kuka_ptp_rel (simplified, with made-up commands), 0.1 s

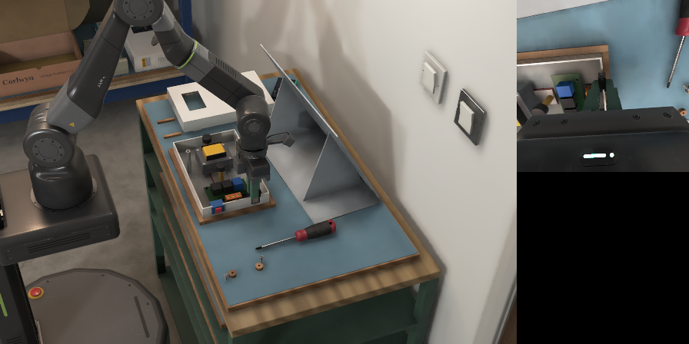R joints 17 40 92 0 47 -16, 494 -199 80, 0 -1 -100, 0 -100 1, 10. Torso joints 423. Base. Camera 19 -1503 1370, 26 70 -66, 94 -34 1

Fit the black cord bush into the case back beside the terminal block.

PTP_REL {A1 0.03, A2 0.77, A3 0.17, A4 0.00, A5 -0.94, A6 -0.03}
GRIP(0.0)
